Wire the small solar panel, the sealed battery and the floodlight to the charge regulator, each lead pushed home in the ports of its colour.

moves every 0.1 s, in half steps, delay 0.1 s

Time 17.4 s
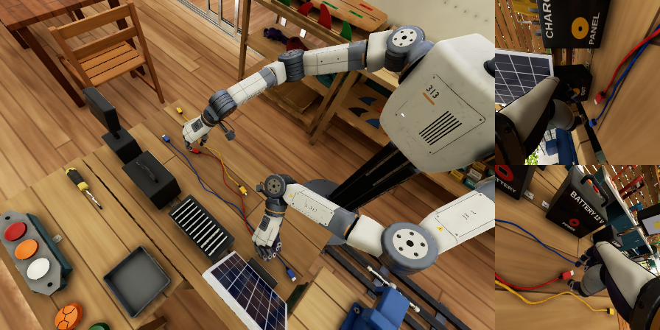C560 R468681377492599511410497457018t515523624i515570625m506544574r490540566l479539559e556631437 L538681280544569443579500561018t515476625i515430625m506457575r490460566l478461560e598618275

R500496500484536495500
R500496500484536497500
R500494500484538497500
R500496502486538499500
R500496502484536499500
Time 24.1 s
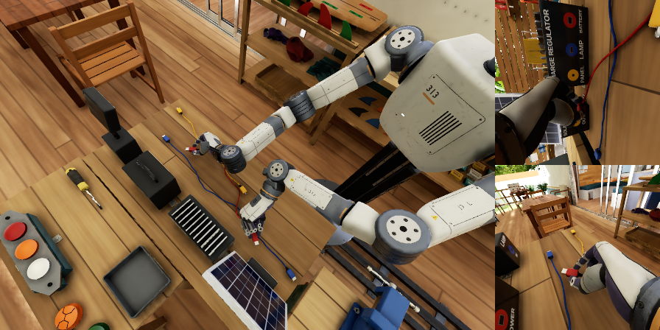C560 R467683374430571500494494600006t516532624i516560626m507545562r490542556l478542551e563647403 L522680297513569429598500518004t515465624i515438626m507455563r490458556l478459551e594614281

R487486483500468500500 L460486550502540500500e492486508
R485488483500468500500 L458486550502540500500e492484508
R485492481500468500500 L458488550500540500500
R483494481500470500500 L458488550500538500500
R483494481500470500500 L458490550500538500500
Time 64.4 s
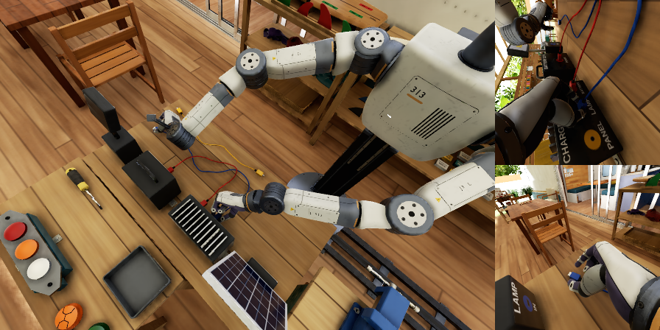C560 R428682398431570515514493599018t515524624i515570625m507543574r490540566l479539560e517618411 L493682307450570449569496428003t519464623i516436626m506455563r490457556l478458551e609624295

Lt500504500i501497499
L502502502
L511504514494498508500
L519508527487496519500t499503500i499501500m500501502r500501502l500501501
L523510535483494525500t498504500i498502500m500501506r500502504l500502504e534562499
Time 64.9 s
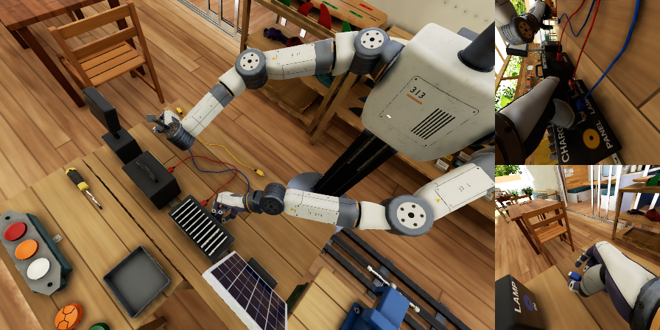C560 R428682398431570515514493599018t515524624i515570625m507543574r490540566l479539560e517618411 L494683308449567446570496429010t519468624i518432625m506455563r490457556l478458551e612628294

L522506537481494527500t497504501r501503505l500501503e536568511
L515502525487496521500m500500506r500501506l501501505e526550511
Li499500500m500500502l501501504
Lm500500502r500500504l501501504
L500502498498500500500m500500502
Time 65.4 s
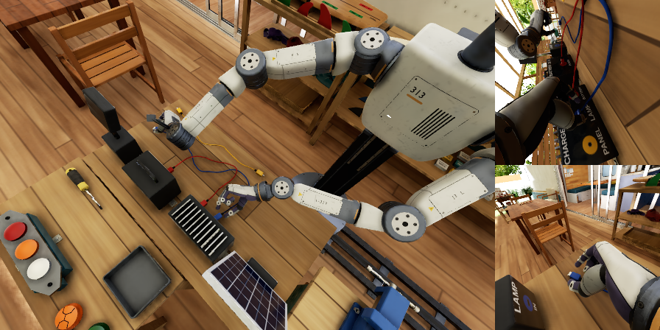C560 R428682398431570515514493599018t515524624i515570625m507543574r490540566l479539560e517618411 L498683314441552438573500431013t516473624i515433626m506456570r490459563l479461557e617638296

Lr500500502l500500502
Lm500500502
Lt499495500i500505500m500500503r500500501
hold
Lt499495500i500506500
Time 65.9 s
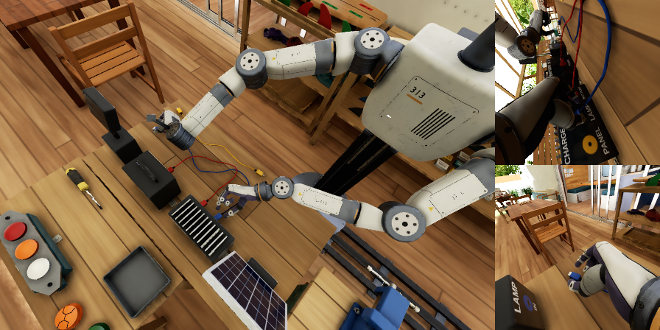C560 R428682398431570515514493599018t515524624i515570625m507543574r490540566l479539560e517618411 L498683313441552438573500431010t515471625i515435626m507457573r490460566l478461559e617638296

Lt500495500i501506500
Lt500495500i501506500
Lt500495500i501506500
Lt500495500i500506500
Lt500494500i500506500
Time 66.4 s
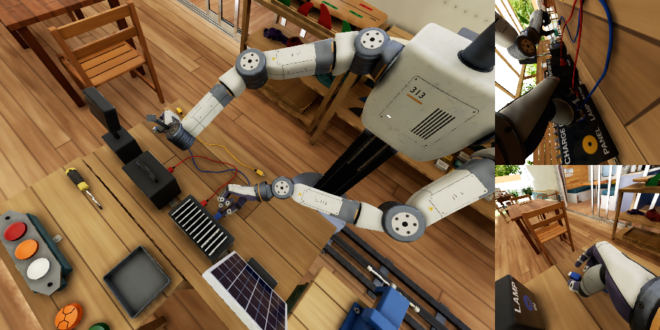C560 R428682398431570515514493599018t515524624i515570625m507543574r490540566l479539560e517618411 L498683313441552438573500431000t515464625i516444626m507456574r490460566l478461559e617638296

Lt500494499i501505499
Lt500496499i501505499
Lt500493497i501507497m500500498r500500499l500500499
Lt500490497i501508497m500500497r500500497l501500497
Lm500500497
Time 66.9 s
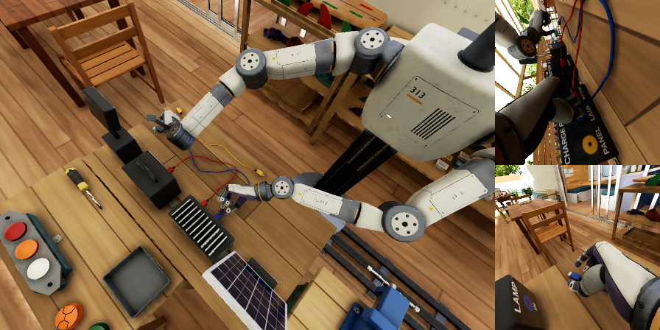C560 R428682398431570515514493599018t515524624i515570625m507543574r490540566l479539560e517618411 L498683313441552438573500431000t515462625i516448626m507456573r490460565l478461559e617638296

Lt501490497m500500497r500500497
Lm500500497r500500497l501500498
Lt501490496i502510496m500500497l500500498
Lm500500497r500500497l500500498
Lt501489496i502511496m500500497r500500497l500500498
Lm500500497l500499498
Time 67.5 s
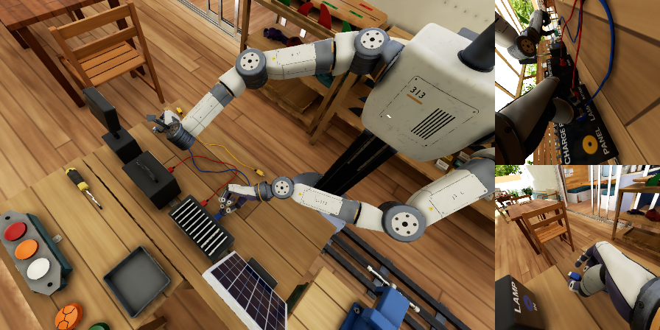C560 R428682398431570515514493599018t515524624i515570625m507543574r490540566l479539560e517618411 L498683313441552438573500431000t515462625i517448626m507456568r490460561l479461555e617638296

Lm500500497r500499497l500499498
Lm500500497l500499498
Lt501488496m500499498
L498500498i502511496r499499499l500499499
L498500494i502512496m500499499
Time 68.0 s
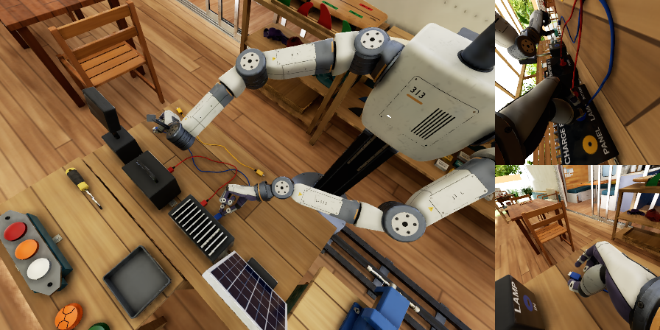C560 R428682398431570515514493599018t515524624i515570625m507543574r490540566l479539560e517618411 L498683313441552438573500431000t515462625i517448626m507456563r490459557l479460552e617638296

L496498490t501487495i502512495r499498499
L493498486
L491498482t500487496
L493498482
L494498488
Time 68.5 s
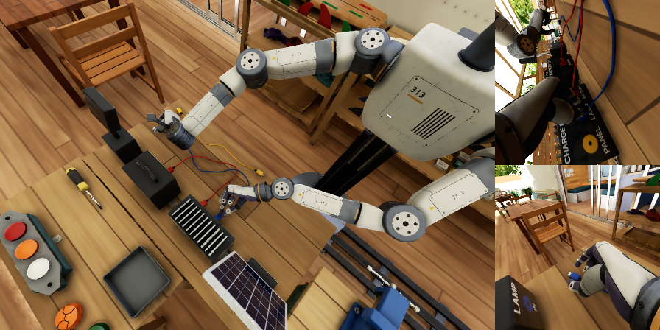C560 R428682398431570515514494599018t515524624i515570625m507543574r490540566l479539560e517618411 L497683312441552438573500431000t516461625i518449625m507455563r490457556l478459551e617637295

L498498496t501489496
hold
hold
hold
hold
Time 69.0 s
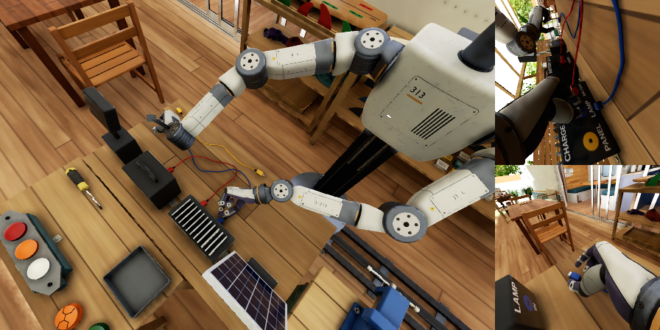C560 R428682398431570515514493599018t515524624i515570625m507543574r490540566l479539560e517618411 L497683311441552438573500431000t515459624i518450625m507455563r490457556l478459551e616637295

hold
R500498500e498506508 L500498500t500496499i499504499m500500499r500499499l500499499e500506494
Re496510512 Lt500498499i499503499m500500502r500500501l500500501e498512488
Re497514516 Li500503499m500501503r500501502l501501502e497516484
Re497516516 Lm500501504r500501503l501501503e497516484
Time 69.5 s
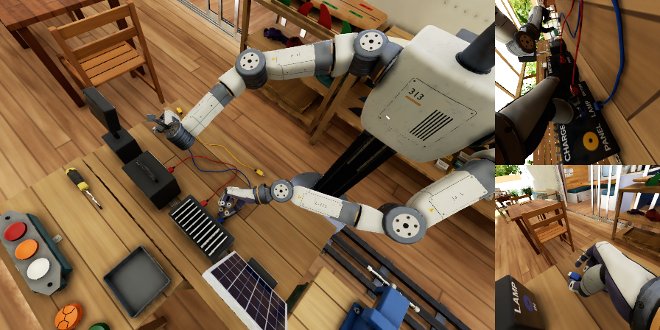C560 R428682398431570515514493599018t515524624i515570625m507543574r490540566l479539560e516619412 L497683311441552438573500431000t515460624i517449626m507455562r490457556l478458551e616638294

Re497518516 Lm500501503r500501503e497518484
Re497518514 L500500500m500500502l500501502e497516486
R500500500e498516510 Lm500500502e498514490
Re498510506 L500500500r500500501
R500502500
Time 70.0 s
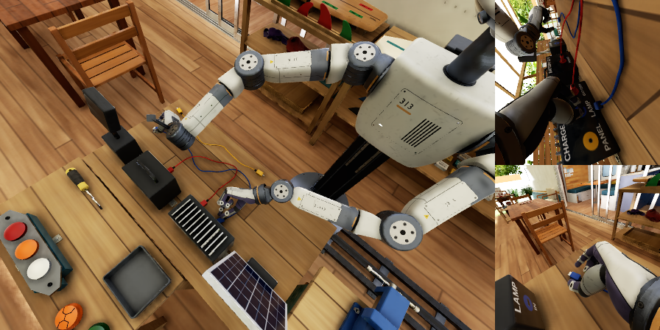C560 R428682398431571515514493599018t515524624i515570625m507543574r490540566l479539560e515624416 L497683311441552438573500431000t514460624i517449625m507456567r490458560l478460554e616643290

R500502500 Ll501500500
hold
hold
R498490500 L516492511506508494500
R494482502 L531482521512518488500t501499499i499500500m500500501r500501501l500500501
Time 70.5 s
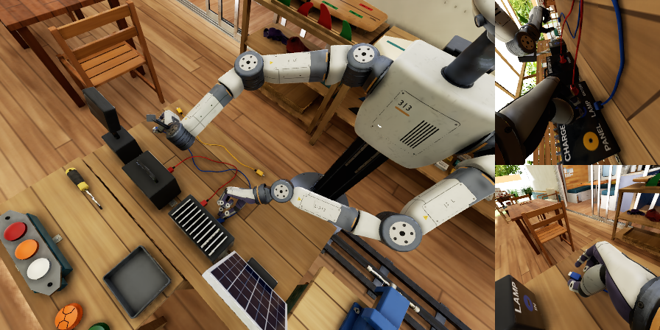C560 R428682398431570515514493599018t515524624i515570625m507543574r490540566l479539560e515624416 L497683311441552438572500431000t514460624i517449625m507456568r490458560l479460555e616643290

R492484504498500500500 L524476501515524483500t500508500i498490501m500500503r500500502l500500502
R494498504 L503480476517524481500t500515500i498482500m500500506r500500502l500501504e494426458
R494510502 L484498463515520481500t500516500i499482500r500500502l501501504e487436481
R496518500 L481514471511518486500t500510500m500500502r500500502e484462501
R500516502 L487516484m500500501r500500502e488484506
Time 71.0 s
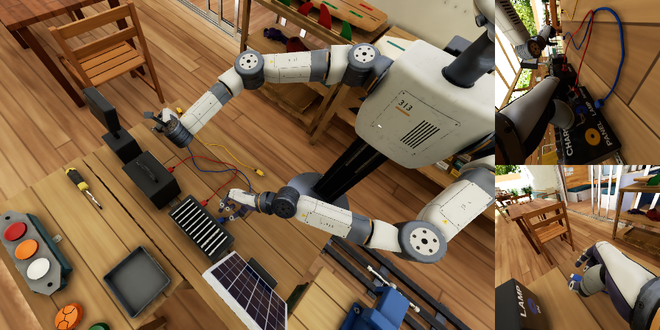C560 R426680399431571514514494599018t515524624i515570625m507543574r490540566l479539560e515623416 L499680309440567456558500419015t515475624i516432626m507456574r490459563l479461559e616630281

L494506494504504498500r500500502
R502500500
Lr500501501
Lr500501501
L500500500i499501500
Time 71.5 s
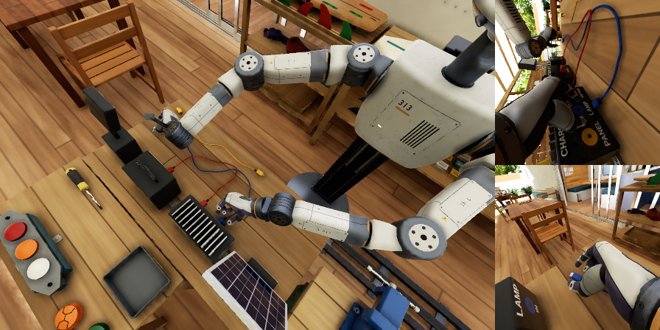C560 R426682399431571514514494599018t515524624i515570625m507543574r490540566l479539560e515624416 L498682308440569460556500417019t515477624i516429626m507456574r490459565l479461559e614628282

hold
hold
R500516506500514500500 L502520502500512498500e502512504
R502534512500528500500 L502538502500524498500e502530512
R502546508502530500500 L500546500500524500500
R500540502502524500500t500504500i500495500 L498538498500518502500t500496501i500507500
